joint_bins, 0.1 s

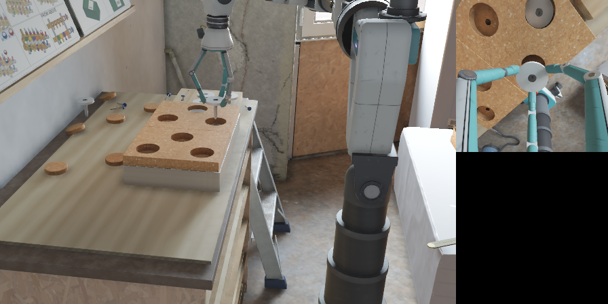R joints 89 81 -83 117 -89 93 22, 396 -342 154, 2 2 -100, -97 -24 -2, 50, tips 0 -30 199, 27 16 199, -28 16 199. Torso joints 382. Base. Camera 167 1117 690, 12 -90 -43, -99 -14 1

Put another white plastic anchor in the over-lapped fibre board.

123 129 126 128 124 122 128 52 128 128 128 128 128 128 128 128 128 128 128 128 128
